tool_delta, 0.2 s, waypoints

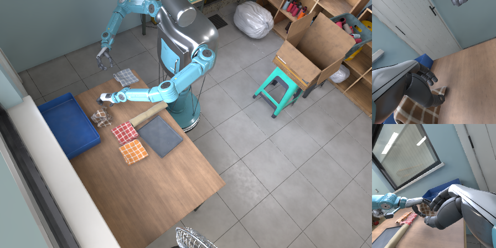R -316 1345 1129, 57 27 -78, -79 -9 -61, 26, tips 15 27 124, 21 68 125, 4 67 125. L -313 1452 914, -17 99 3, 97 17 -16, 38, tips 15 -20 124, 21 -73 125, 4 -74 125. Base. Camera 1505, 12 87 48, 99 -13 0

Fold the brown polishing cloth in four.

R500501500500500500499t500500500 L498487519493500506501t500501500i500500500m500500500 B501500500
